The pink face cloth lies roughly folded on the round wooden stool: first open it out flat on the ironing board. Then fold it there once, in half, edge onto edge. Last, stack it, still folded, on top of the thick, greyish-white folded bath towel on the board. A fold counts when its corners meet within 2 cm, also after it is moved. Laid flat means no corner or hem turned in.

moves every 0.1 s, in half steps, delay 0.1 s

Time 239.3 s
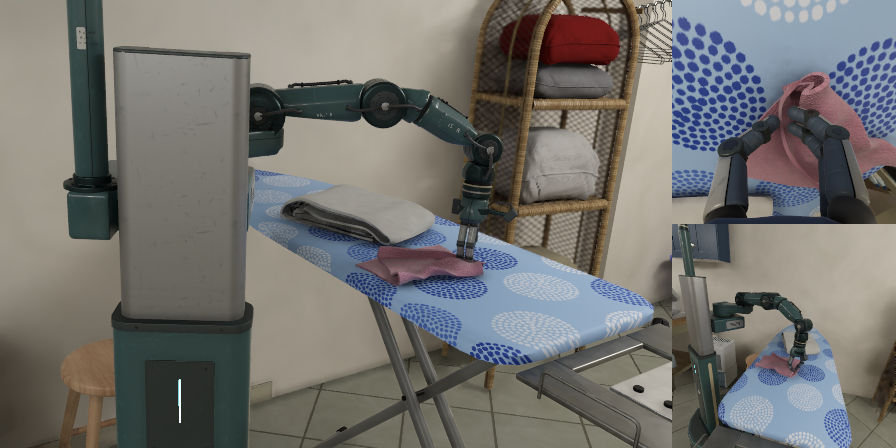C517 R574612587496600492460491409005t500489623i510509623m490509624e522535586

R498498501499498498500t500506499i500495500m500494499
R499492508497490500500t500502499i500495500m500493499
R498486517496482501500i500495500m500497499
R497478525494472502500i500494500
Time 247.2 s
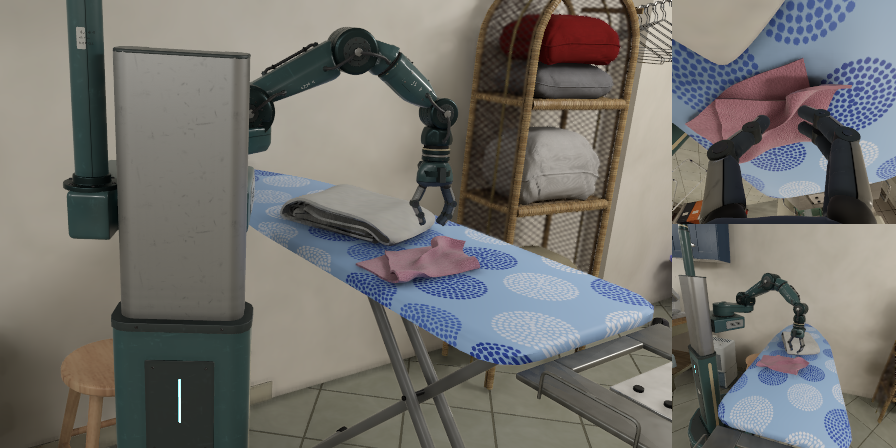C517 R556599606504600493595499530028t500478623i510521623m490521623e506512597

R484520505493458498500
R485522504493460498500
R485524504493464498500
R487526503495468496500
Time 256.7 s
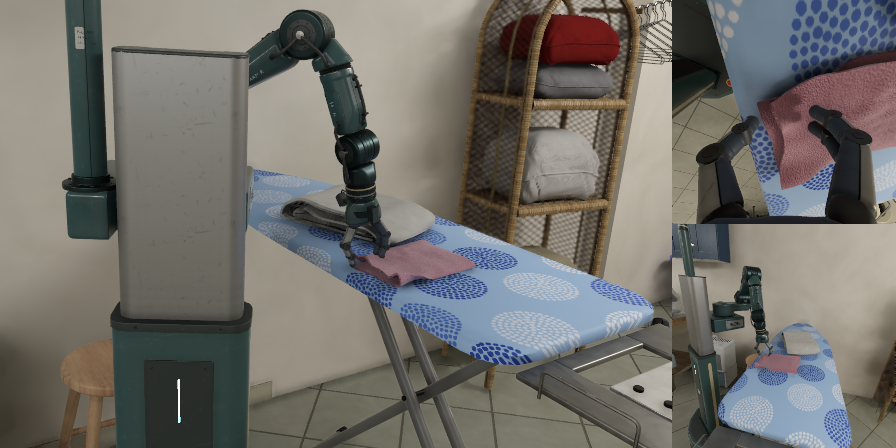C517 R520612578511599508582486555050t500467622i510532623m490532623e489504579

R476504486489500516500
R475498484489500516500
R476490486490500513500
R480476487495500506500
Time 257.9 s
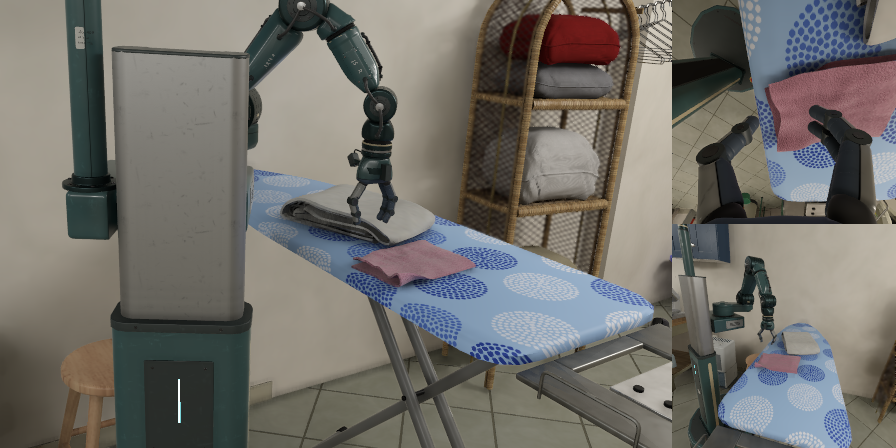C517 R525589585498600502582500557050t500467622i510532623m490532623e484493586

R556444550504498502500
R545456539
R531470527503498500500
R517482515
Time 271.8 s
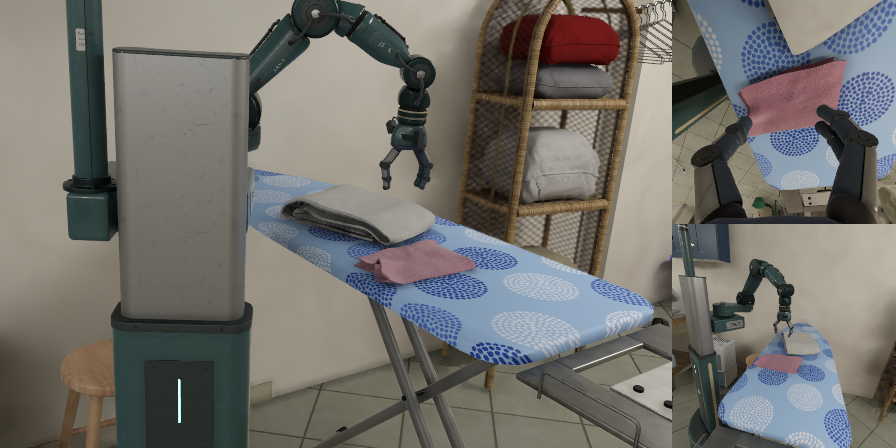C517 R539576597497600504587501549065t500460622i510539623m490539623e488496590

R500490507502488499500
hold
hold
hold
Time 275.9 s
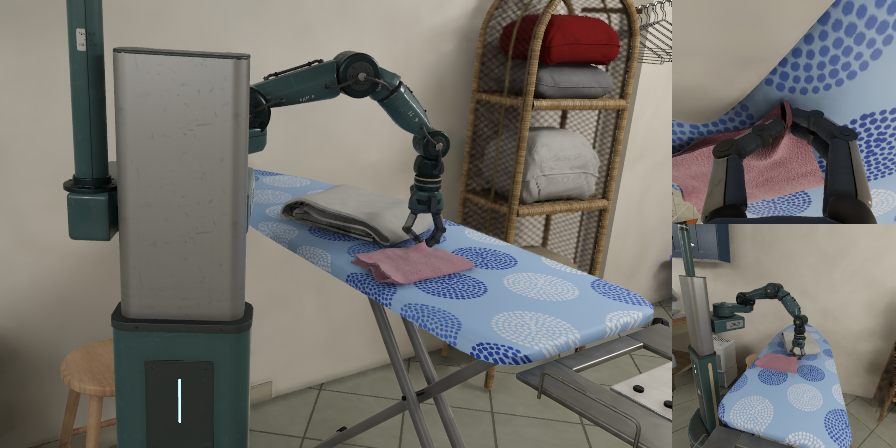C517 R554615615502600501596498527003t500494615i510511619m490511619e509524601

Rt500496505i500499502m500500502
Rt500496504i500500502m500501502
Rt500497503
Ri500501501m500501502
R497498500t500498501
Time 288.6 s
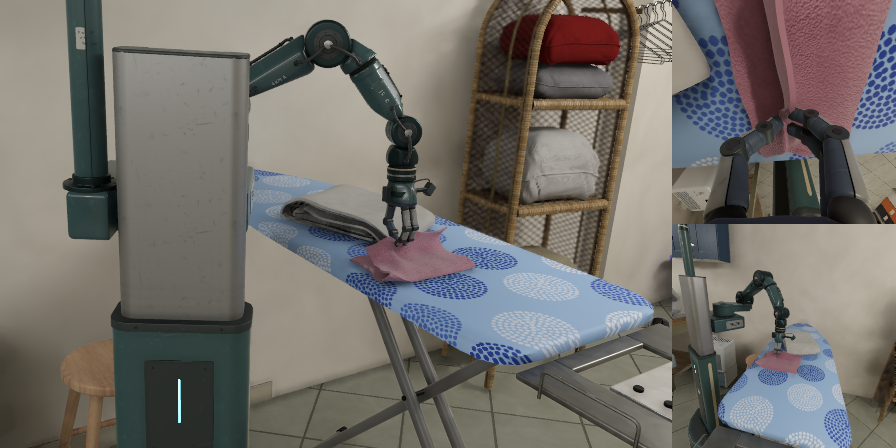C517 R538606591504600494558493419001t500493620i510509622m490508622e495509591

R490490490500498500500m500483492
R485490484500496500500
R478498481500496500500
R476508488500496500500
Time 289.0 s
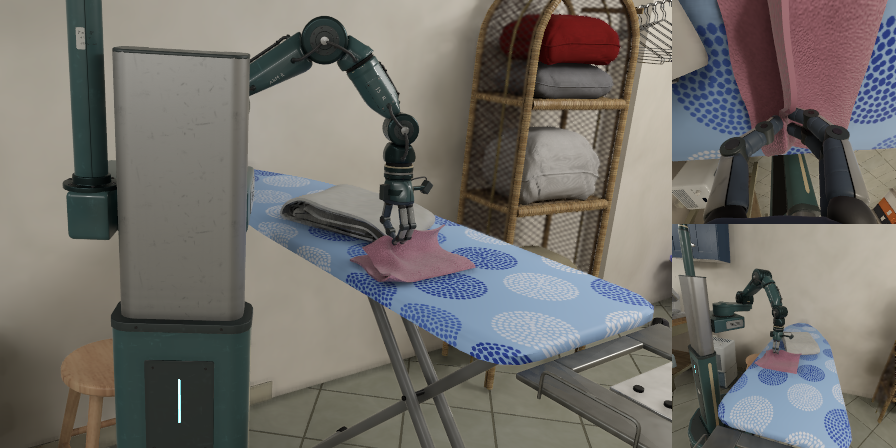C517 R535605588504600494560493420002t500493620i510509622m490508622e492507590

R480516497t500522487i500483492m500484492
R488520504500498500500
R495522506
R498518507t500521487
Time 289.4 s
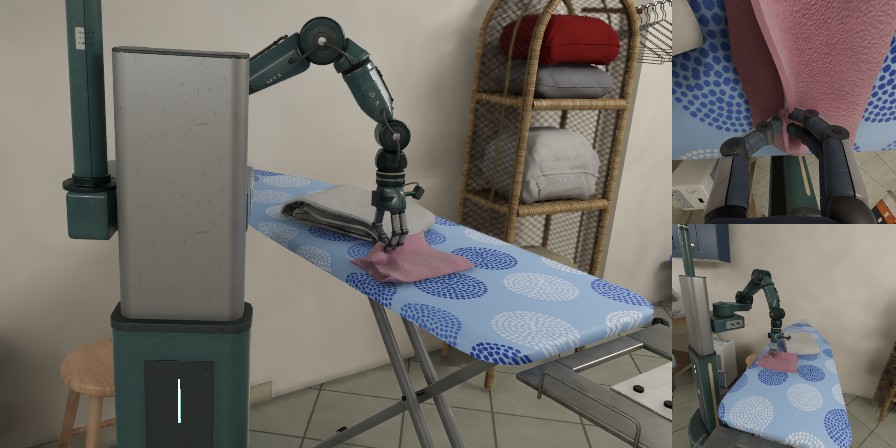C517 R532609588504600495561493421002t500493621i510509622m490508622e493509590

hold
hold
hold
Rt500520488
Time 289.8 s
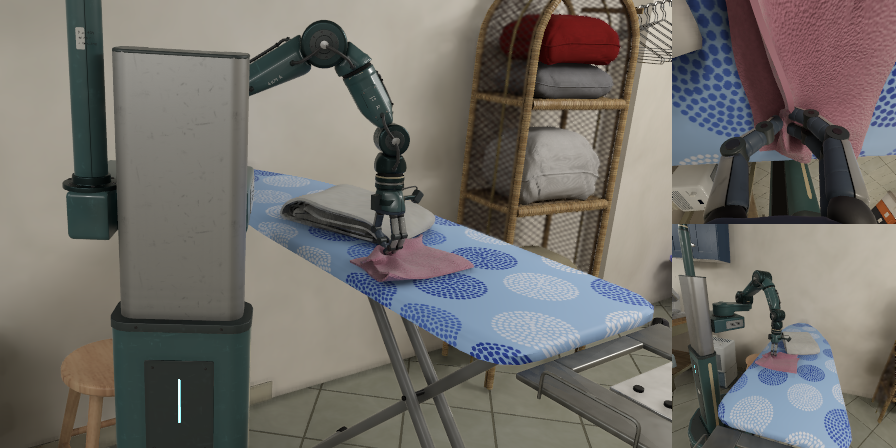C517 R532610589504600494561493421002t500493621i510509622m490508622e493509591

Rm500485493
hold
hold
Ri500484493
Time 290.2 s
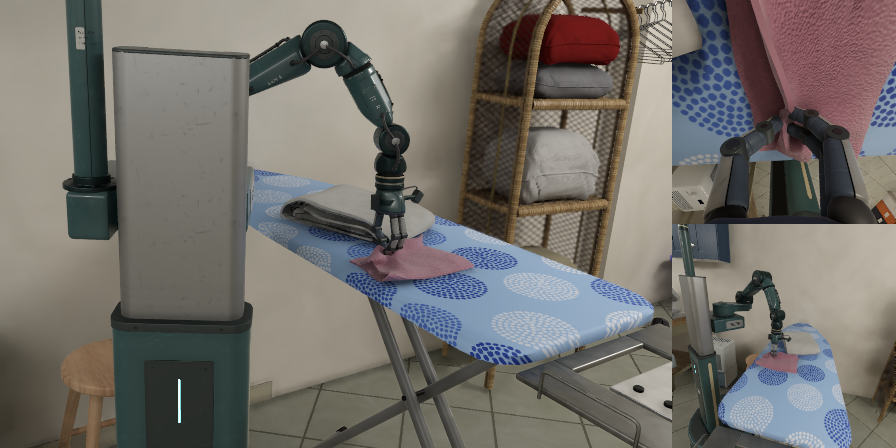C517 R532610589504600494561493421002t500493621i510509622m490508622e493509591

hold
R500498500503500500500
R502496499509502505500
R502492496517504512500
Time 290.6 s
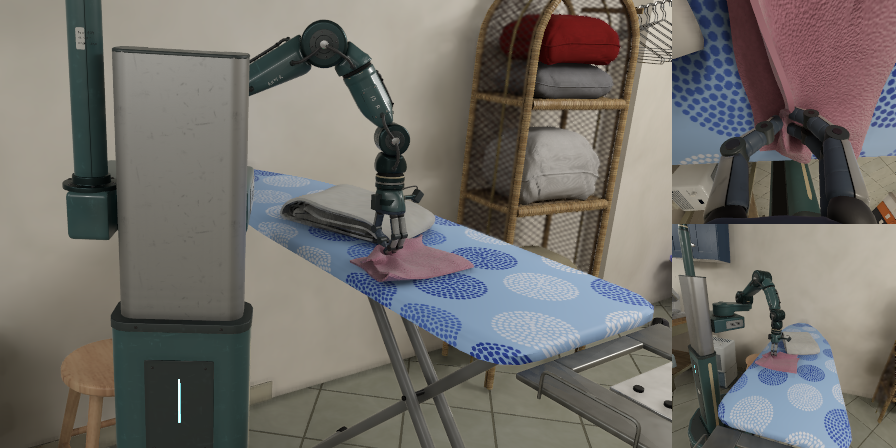C517 R532610589502600497561497421002t500493621i510510622m490508622e494509590

R502486493525504519500
R502482493530504522500
R504480495533506523500
R503484498533506523500t500520488
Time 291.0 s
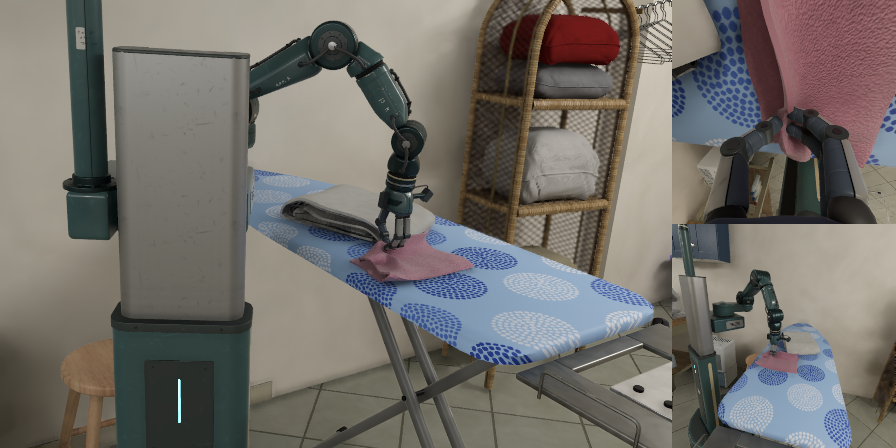C517 R533607588487597518556522421002t500492621i510509622m490508622e500510582

R498490501533506523500i500485493m500486493
R495500504530506520500
R494512505524504514500t500520489m500486494
R494518505515502509500
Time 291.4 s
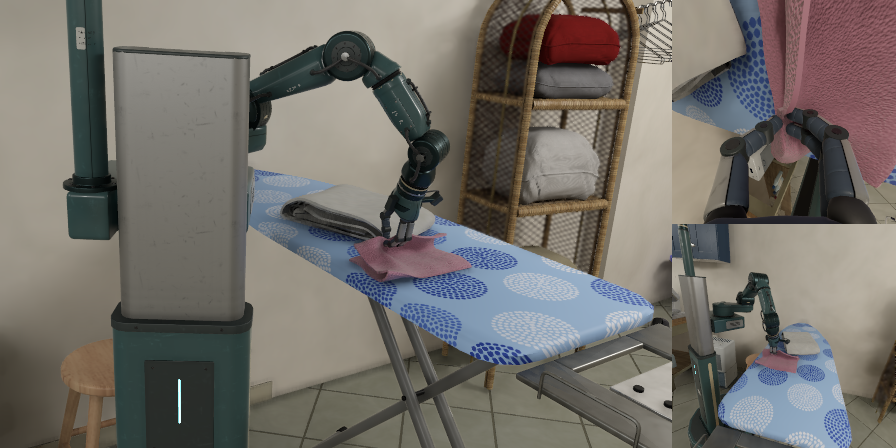C517 R532606589476589538549545425002t500492621i510509622m490508621e506514576

R494520505506498505500i500486494
R497516502t500519489m500487494
R498508501500498500500
R497502500t500518490i500487495
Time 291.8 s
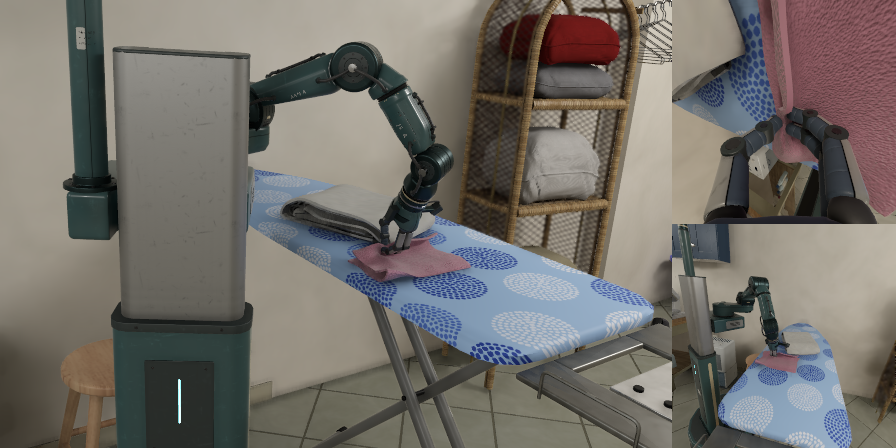C517 R532610590472586542548550428002t500492621i510509622m490507622e509518574

Rm500488495
hold
Rm500489495
Rt500517491i500488495
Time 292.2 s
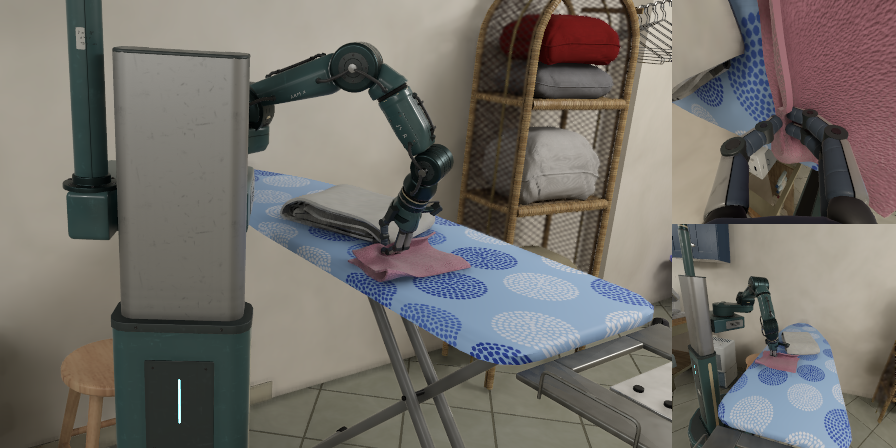C517 R532610590472587542548550428002t500492622i510509622m490507621e509518574

hold
hold
Rm500490496
Rt500516491i500489495
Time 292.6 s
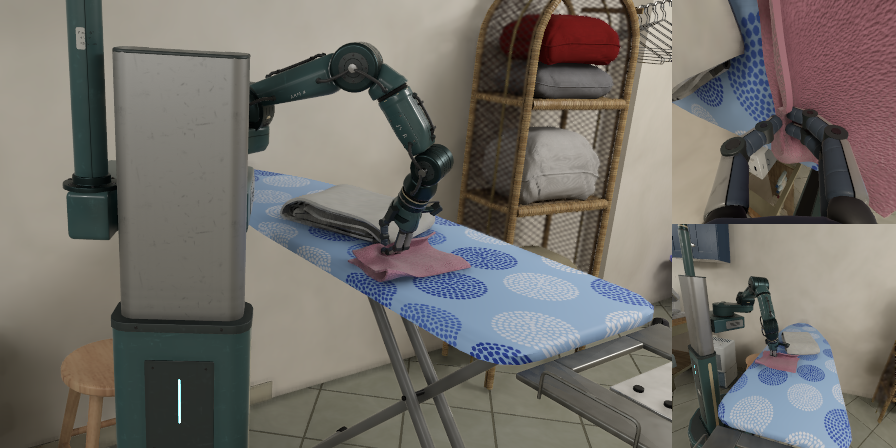C517 R532610590472587542548550428002t500492622i510509622m490507622e509518574

hold
hold
R504490495491498502500t500516492
R509478488482494503500
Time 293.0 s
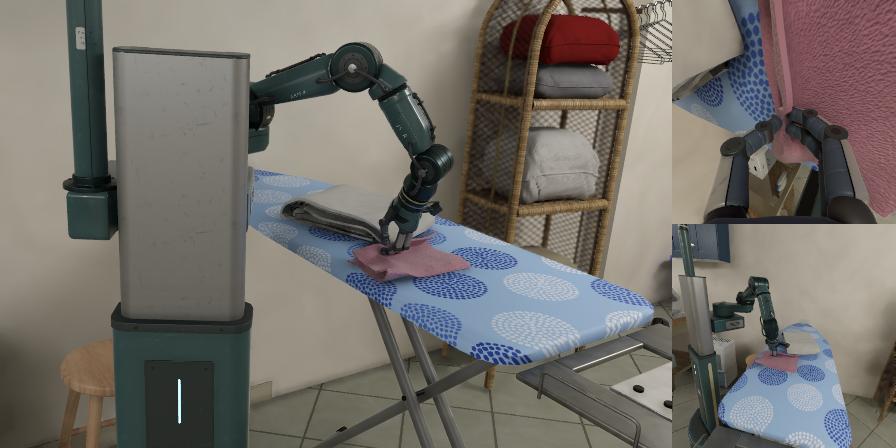C517 R532609590471587539549549427002t500492622i510509622m490508622e509518575

R511470484476492506500
R511468481473492508500
R513464480471492508500i500489496
R513464480471492508500t500515492
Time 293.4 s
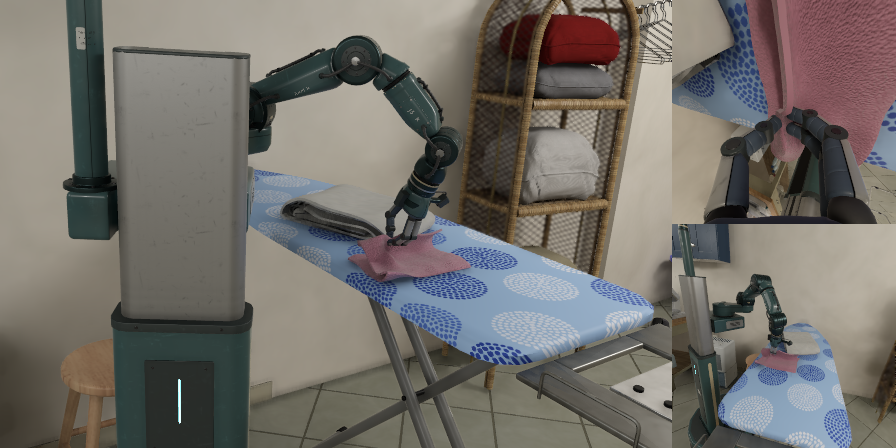C517 R535602585465592519551536422002t500492622i510509622m490508622e510515579

R511470484473492508500i500490496m500490496
R509476488479494506500t500514493
R504486492487496503500
hold
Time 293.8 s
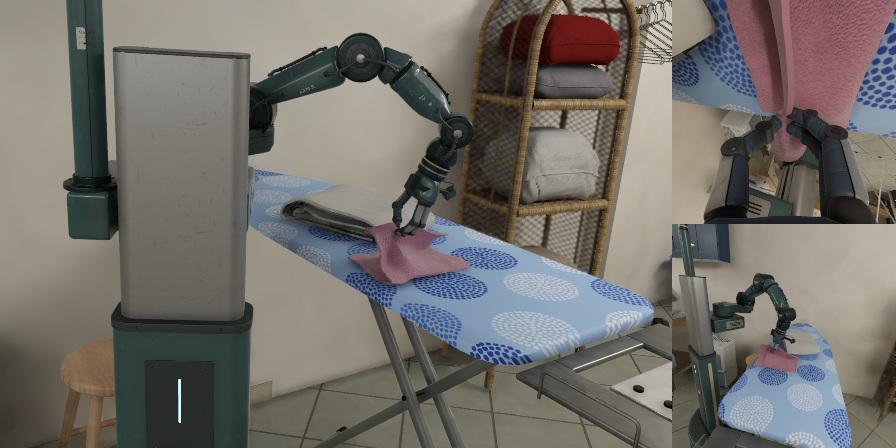C517 R537597582460592504553526419002t500492622i510509622m490508622e511514581

Rm500491496
Rt500513493
Ri500491496
hold
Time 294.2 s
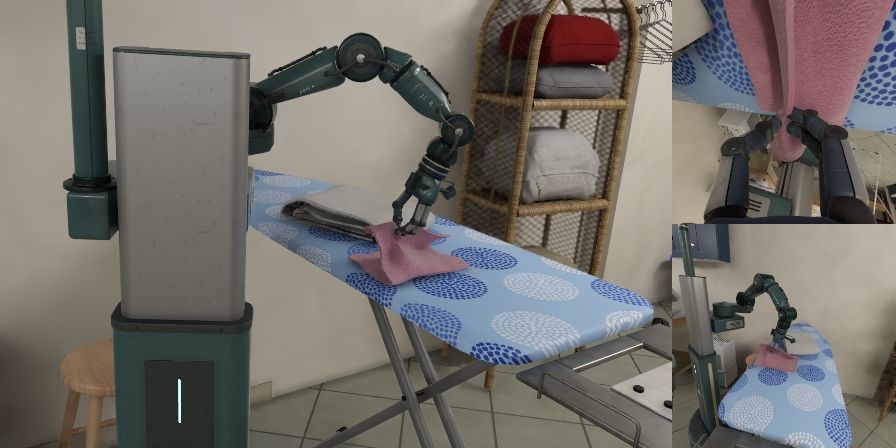C517 R537597582460592503553525419002t500492622i510509622m490508622e511514582

hold
hold
Ri500490496
Rt500514493
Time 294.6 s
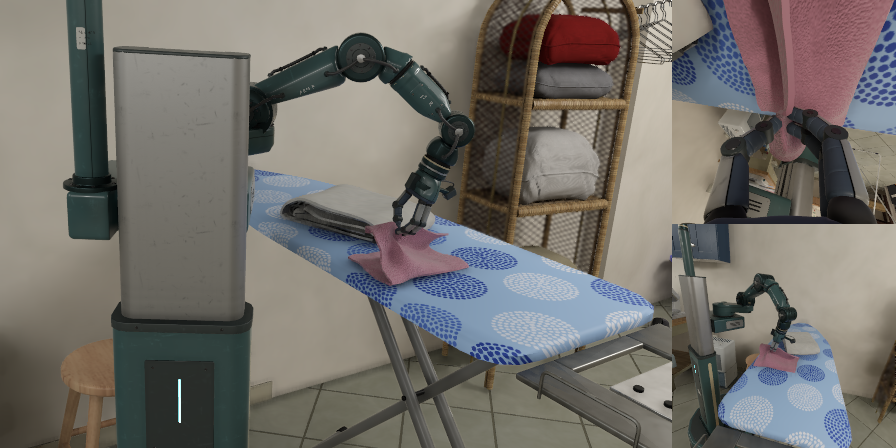C517 R537597582460592503553526419002t500492622i510509622m490508622e511514582

hold
hold
hold
hold
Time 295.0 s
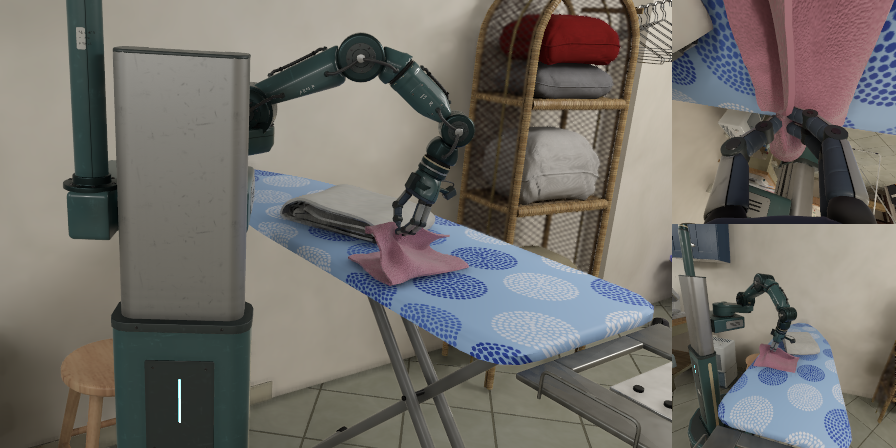C517 R537597582460592503553526419002t500492622i510509622m490508622e511514582

hold
hold
R495502504507506500500
R492506506517514499500t500513493
R489510509526522500500
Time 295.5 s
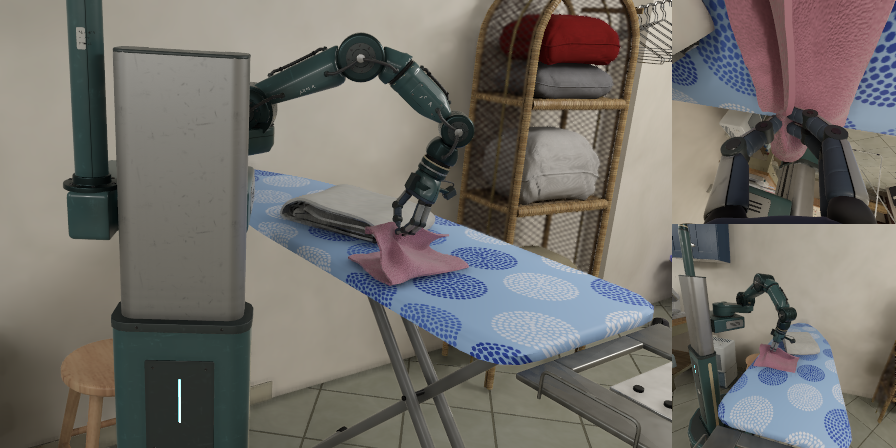C517 R537598583461592508551529419002t500492622i510509622m490508622e511514580

R487512510533526500500
R487514513534528499500t500514493
R487514513534530499500m500491496
R485514514536530498500
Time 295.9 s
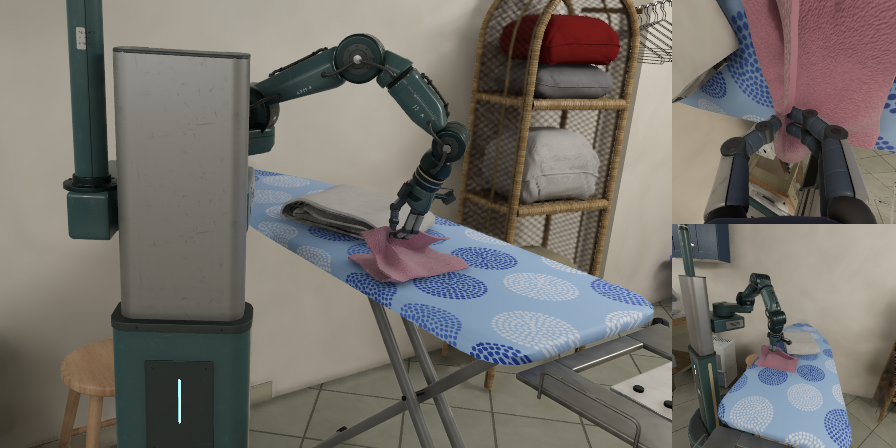C517 R535600586464587533537545419002t500492622i510509622m490508622e510515575

R485518514535528496500e492520466
R487524513525520490500
R489528511516512485500
R493530508508504484500
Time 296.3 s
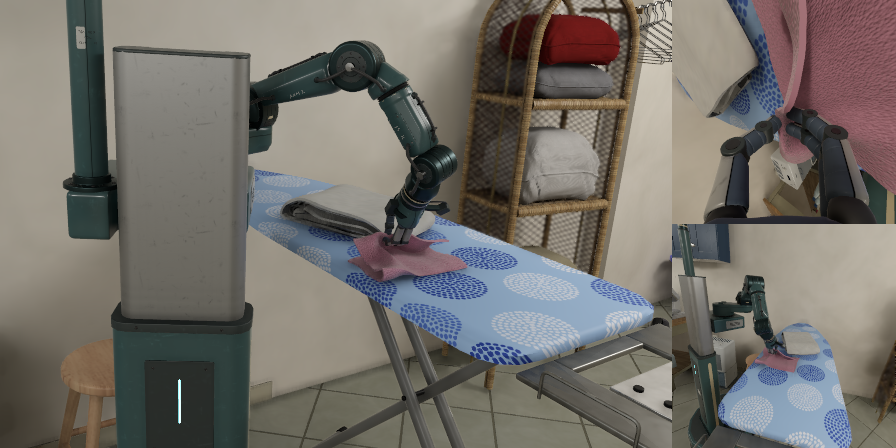C517 R532605590479577560524564427002t500491622i510509622m490508622e508519567

R497528502501492484500
R503520498494476489500
R507512492489466496500
R508508494490468500500
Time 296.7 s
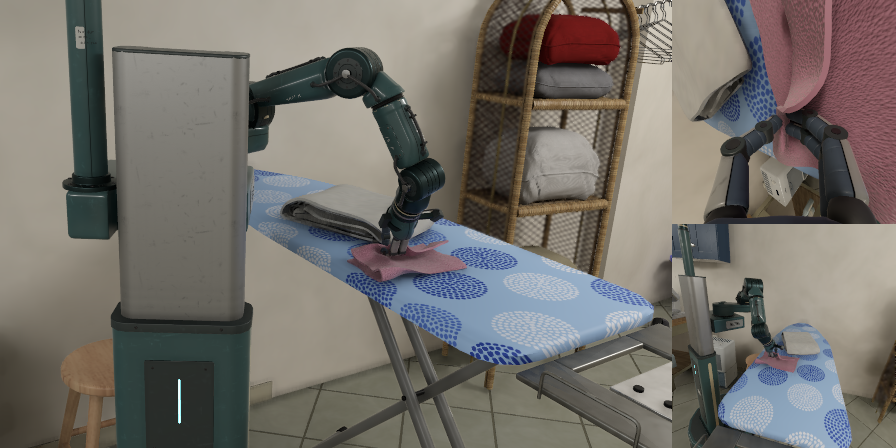C517 R532611590479579557538561430002t500491622i510509622m490507622e510522568

R505506496493476500500
R500502497496488498500
R497500500499496498500
hold
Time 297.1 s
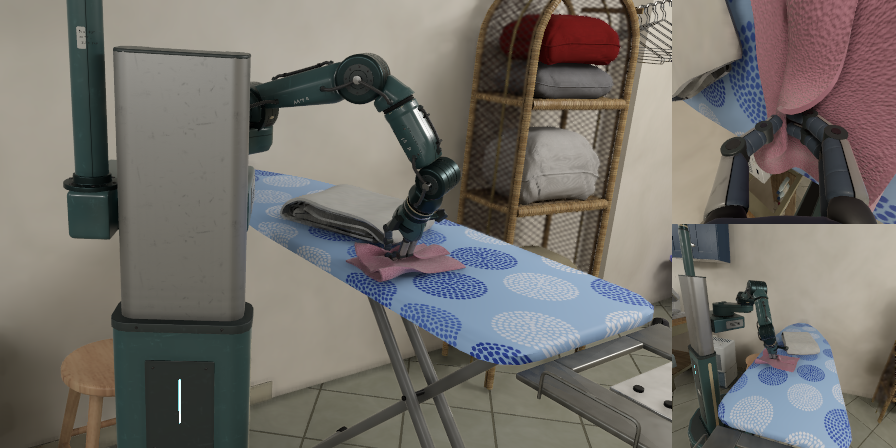C517 R534612589472582550548558434002t500491622i510509622m490508622e512523570

hold
Rt500514493
Rt500506496i500498498m500499499
Rt500490500i500511501m500512501
Rt500479501i500520501m500521502
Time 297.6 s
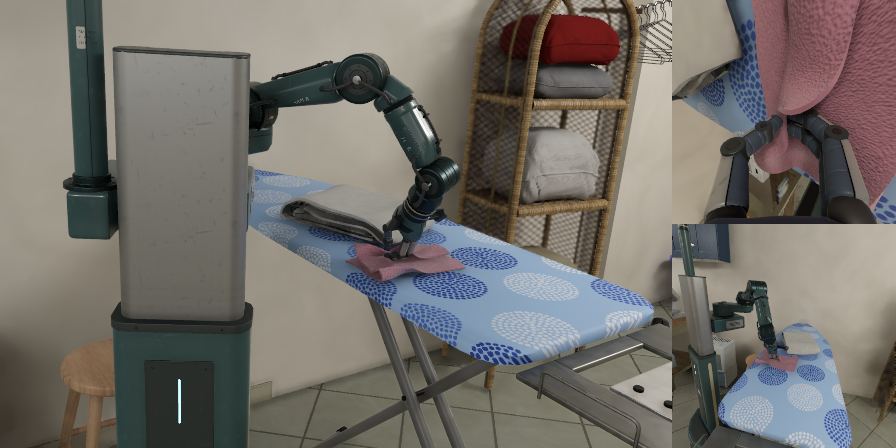C517 R533612589471582550548558434006t500490621i510511622m490510622e512523570

Rt500477501i500520501m500522501
Rt500485500i500515500m500517500
Ri500513500m500515500
R500502497t500499500i500512500m500515501
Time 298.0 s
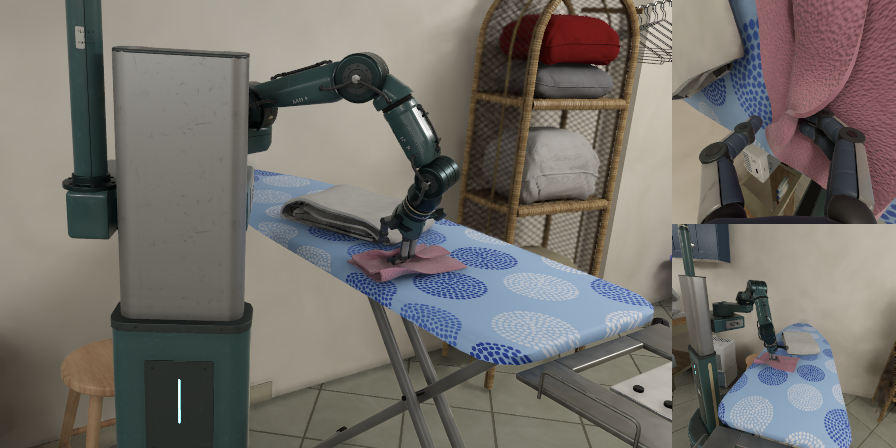C517 R533611589471582550548558434041t500469622i510525622m490524622e512523570

Ri500512500m500515501
Ri500512501m500515501
Ri500512501m500515501
Ri500512501m500515501
Ri500512501m500516501
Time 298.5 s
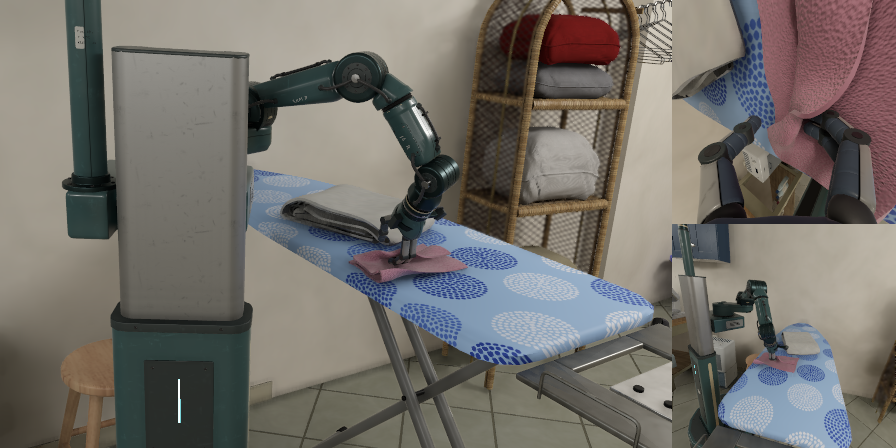C517 R533611589471582550548557434044t500469622i510528622m490527622e512522570

R500502497497500500500i500513502m500516502
R502496496493500500500m500517502
R502492496489498499500i500512501
R503486498486498495500
R504478495484500492500i500507500m500510500
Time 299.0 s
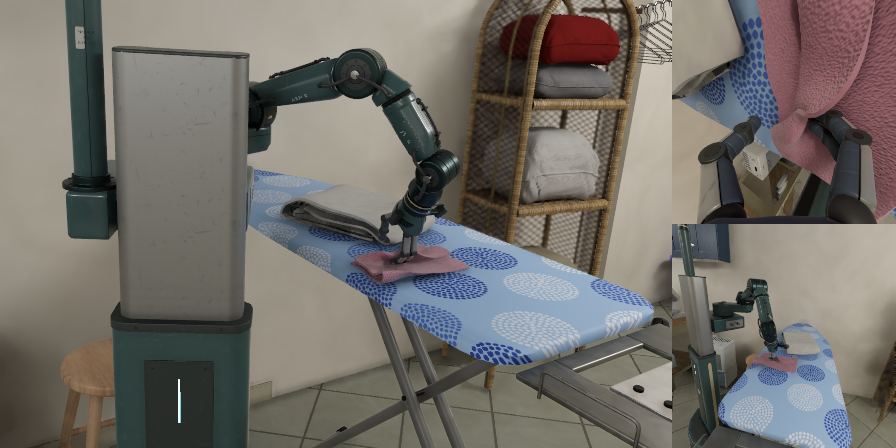C517 R534609588472585544550553431052t500469622i510536624m490536624e510519573

R502468496480500490500i500501500m500505500
R502456496477500487500i500493500m500494500
R500450497475498484500i500491500m500489500
R500454500481486482500i500492499m500489499
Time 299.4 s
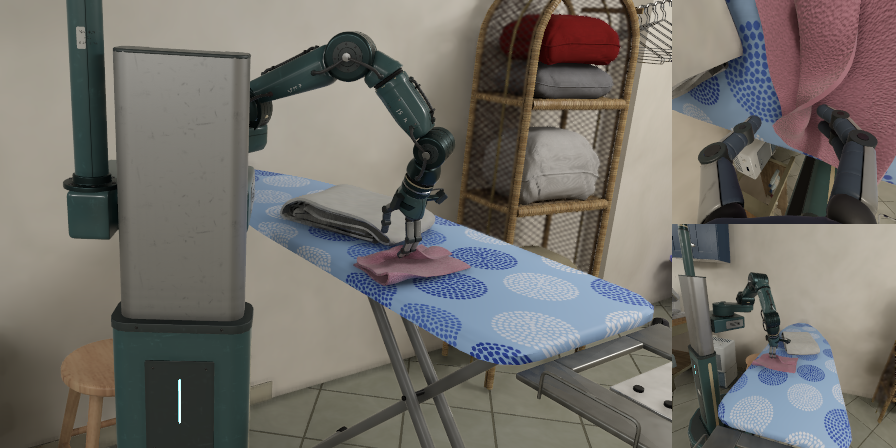C517 R535602587479593530553537424054t500469622i510536624m490540624e502509578

R501460504485472481500
R503466508491456482500
R503470510498444484500i500499500m500498500
R501470512501440484500
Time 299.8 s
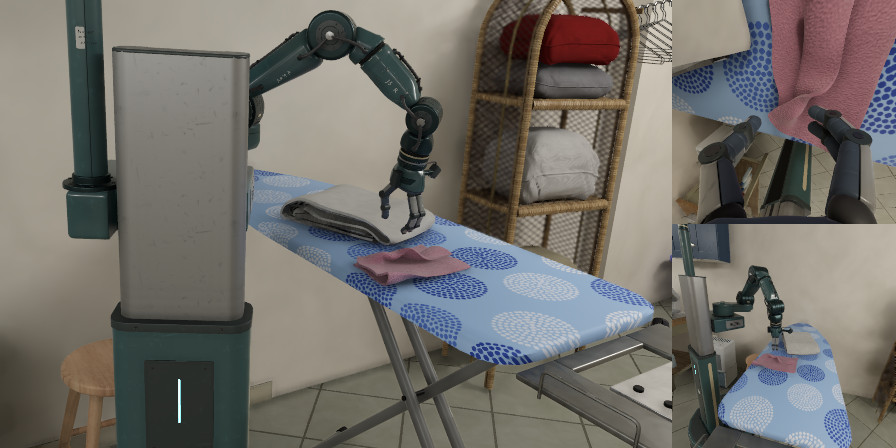C517 R535594588487597518572522434047t500469622i510531623m490531623e497505582

R500470513499438486500
R501472512497438487500
R503472513497440487500
R501472512497438487500
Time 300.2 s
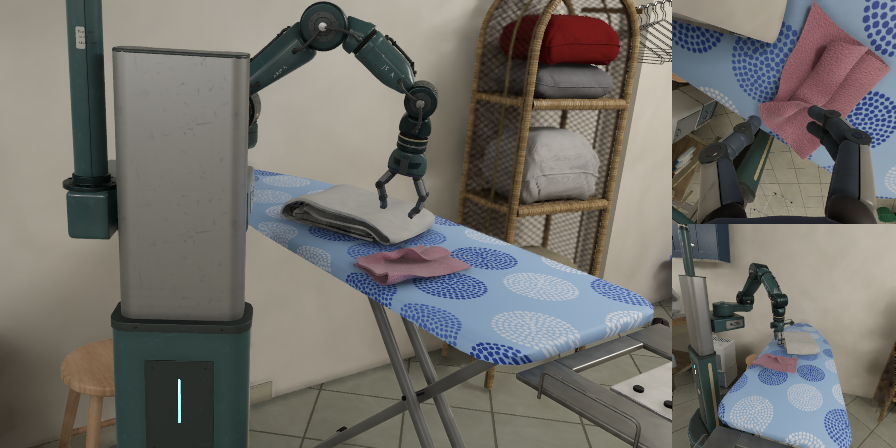C517 R536587591491599511597511479047t500469622i510530623m490530623e492500587

R500470513496438488500
R501470512495438491500
R501472512494440492500
R503474510494444492500
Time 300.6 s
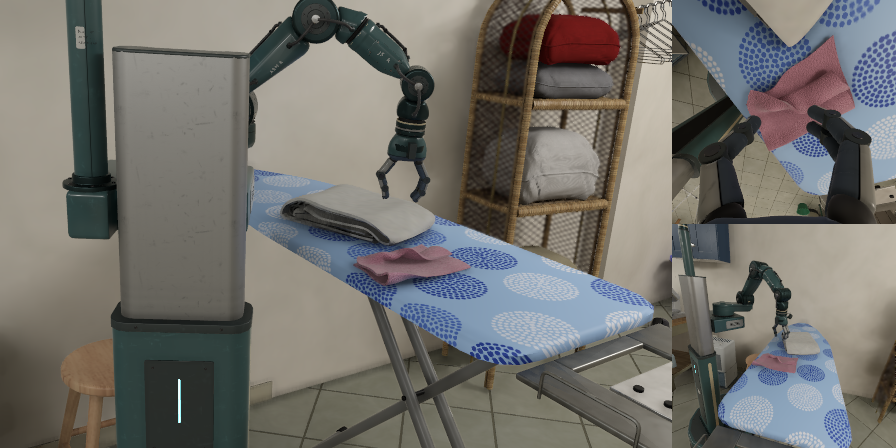C517 R537581593496600506598503521047t500469622i510530623m490530623e489498589

R500478510495452494500
R499484506496464495500
R500488503498476497500
R498494501499488498500
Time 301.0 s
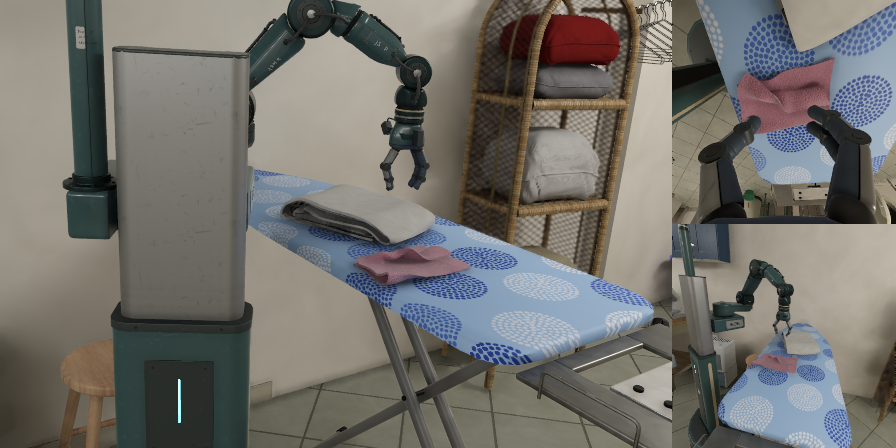C517 R538576595500600500583500556047t500469622i510530623m490530623e485496591

hold
hold
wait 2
R500498497
hold
